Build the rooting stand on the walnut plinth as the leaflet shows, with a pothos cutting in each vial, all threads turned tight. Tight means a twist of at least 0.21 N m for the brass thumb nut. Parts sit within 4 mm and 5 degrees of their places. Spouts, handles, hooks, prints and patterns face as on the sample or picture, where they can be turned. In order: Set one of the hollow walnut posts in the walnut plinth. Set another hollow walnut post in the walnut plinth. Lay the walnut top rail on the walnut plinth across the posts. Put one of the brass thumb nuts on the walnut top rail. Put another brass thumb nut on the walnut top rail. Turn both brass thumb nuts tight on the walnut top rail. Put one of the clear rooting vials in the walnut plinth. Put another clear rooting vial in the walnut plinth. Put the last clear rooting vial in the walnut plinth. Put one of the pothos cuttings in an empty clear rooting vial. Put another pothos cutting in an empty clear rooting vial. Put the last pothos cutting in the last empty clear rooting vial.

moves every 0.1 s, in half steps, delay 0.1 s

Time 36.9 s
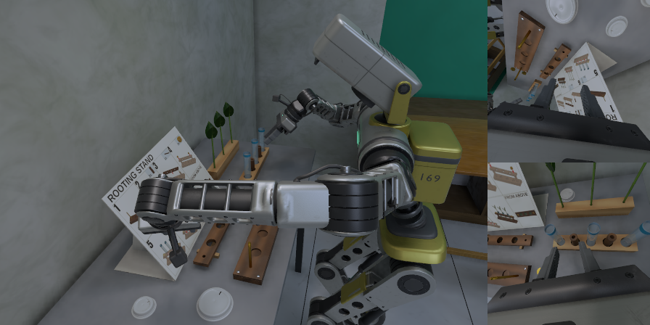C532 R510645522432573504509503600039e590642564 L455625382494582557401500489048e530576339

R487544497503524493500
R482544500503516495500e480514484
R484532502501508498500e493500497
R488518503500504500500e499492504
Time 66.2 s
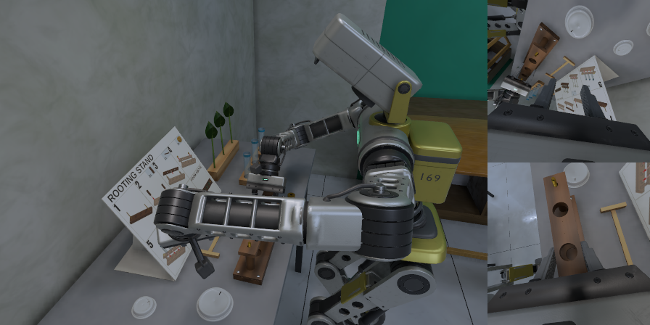C532 R502663431483581445404500529046e541642523 L467627375497582557402510481048e540580331

L552520504501496487500
L552522512503498487500e523546476
L550524521501500485500e516554480
L549522532501504487500e507556486
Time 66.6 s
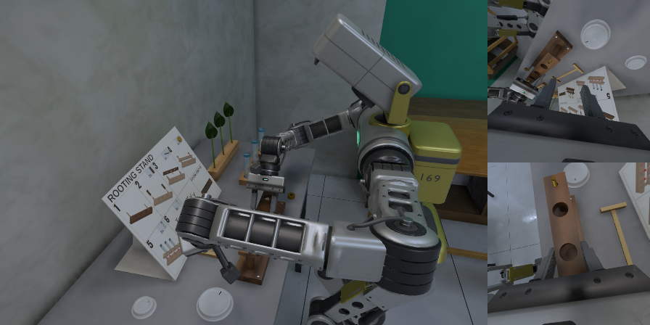C532 R502663431483581445404500529046e541642523 L478631376503581558404519478048e546589325

L547520540500506490500e505560488
L544518547499508494500e498558492
L542514554495510497500e487556499
L536510557494510499500e478556503
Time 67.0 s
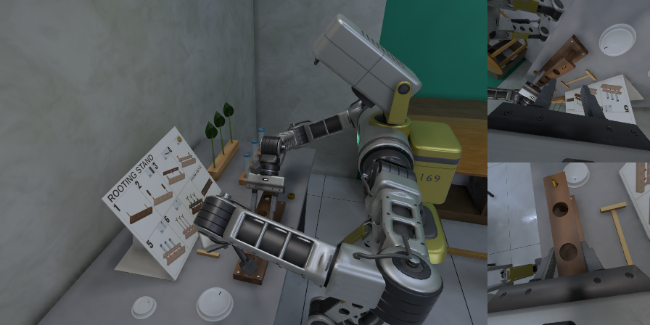C532 R502663431483582445404500529046e541642523 L488635384510581558405526481048e547601322

L534506558494512501500e471552509
L532502558493514504500e466544514
L528498559490514509500e460534520
L526494556490512511500e460528522
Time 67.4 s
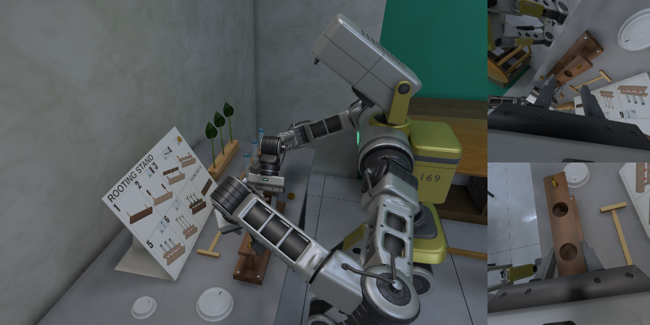C532 R502663431483582445404500529046e541642523 L496637396514584552404524488048e542612324

L525492552491510513500e460522524
L521490546491510514500e464516521
L518490541492510516500e464510523
L517490535492508516500e465504525
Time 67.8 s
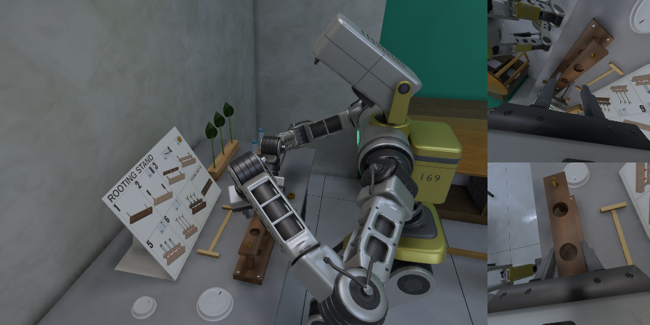C532 R502663431483582445404500529046e541642523 L501636407510589545401514495048e533617329

L516490531493506514500e470500521
L512492524493506512500e474498519
L509492520495504512500e479496515
L506494515496502509500
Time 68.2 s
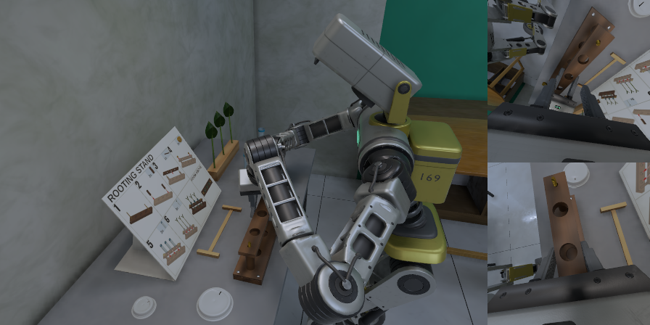C532 R502663431483582445404500529046e541642523 L504633414503592539400503500048e527617334

L504496509499502504500
L503498503500502502500
hold
L500500500
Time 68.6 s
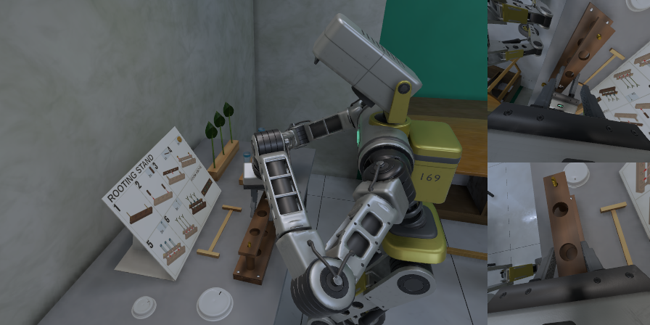C532 R502663431483582445404500529046e541642523 L505633416499593537400498501048e524617336

hold
hold
R500502500502500500526
hold
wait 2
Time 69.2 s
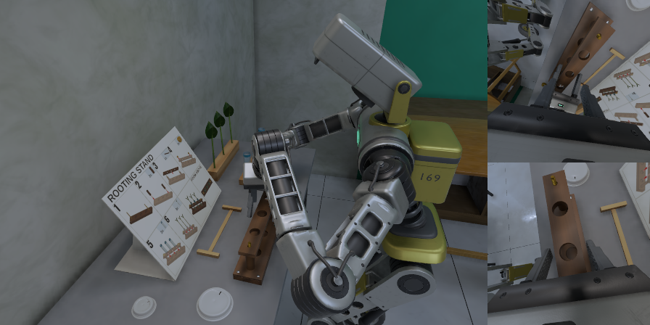C532 R502663431483582445404500529072e540641523 L505633416499593537400498501048e524617336

R500496500 L498498500
R500492500 L493494504498500500500
R503478503 L481486509
R505458511 L463470519496502501500
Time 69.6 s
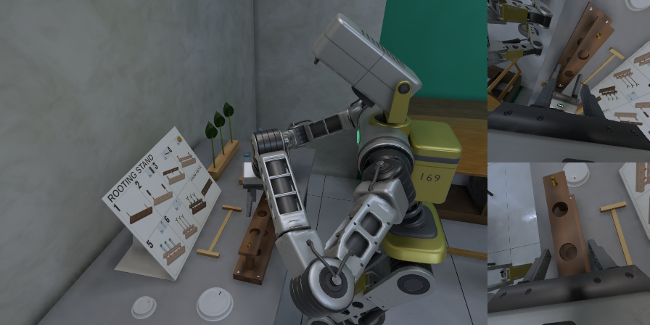C532 R502662431483582446404500529072e540641523 L504632416499593537400498501048e523617337

R504442526 L443456530496502499500e442476557
R506440550 L428446542494502499500e439450564
R509446574e514482552 L420440546492502502500e445432564
R511452590e514494534 L419440550492502502500e454424566
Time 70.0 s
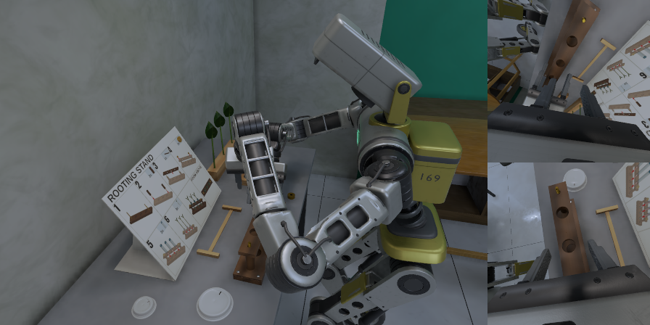C532 R503652436483582445404500529072e539636527 L493624422500594534400499503048e512613347

R510458596500498500476e533488568 L418444554492500502500e463420570
R511458598 L418448561492502502500e471416577
R509458601 L422456568492502502500e476422588
R511462600 L423470576492502502500e477442604
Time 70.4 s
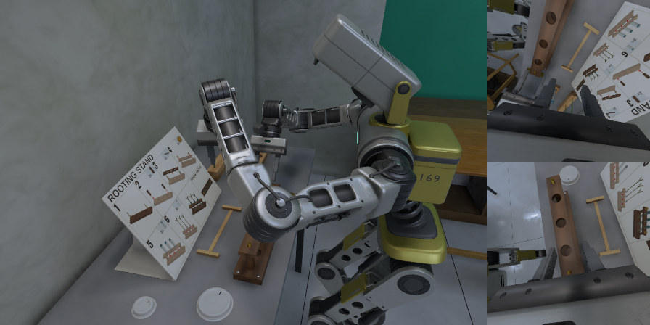C532 R506642456483582445404499529048e546633541 L476611434500596528400499504048e504596363

R511462600 L429488583492502502500
R509462601 L446512593490502500500
R509462601 L465534597490502502500
R509462601 L487558592492502502500
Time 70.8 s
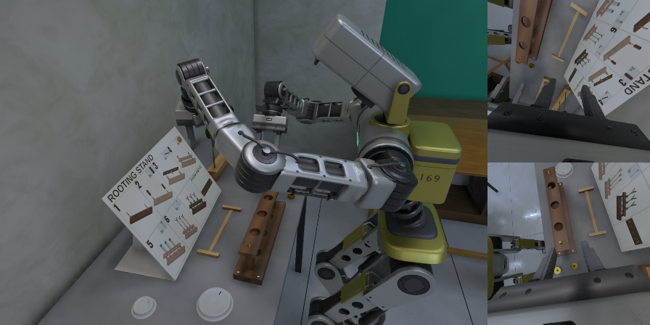C532 R508633478483582445404499528048e556629554 L462608451500598521400499506048e500586387

R511460600 L507576583494502501500
R511460600 L526582576494502501500
R511462600 L541584568494502501500
R511462600 L555582557494502499500
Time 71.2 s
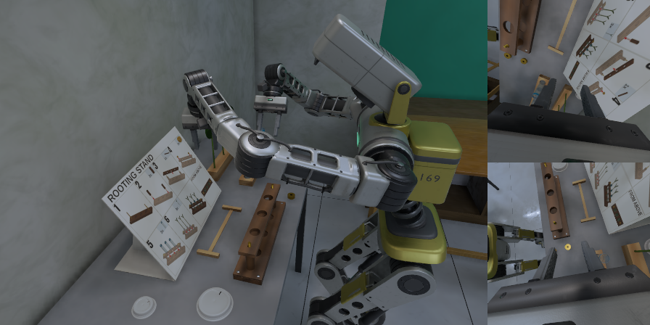C532 R510625499484582445404500528048e566624562 L463622469500599515400499507048e499590402

R510464594e541462527 L563580547494502499500
R509468582e539462524 L571576541494502499500
R507474566e531468517 L578576533492502500500
R503484538e519480510 L583574528492502500500
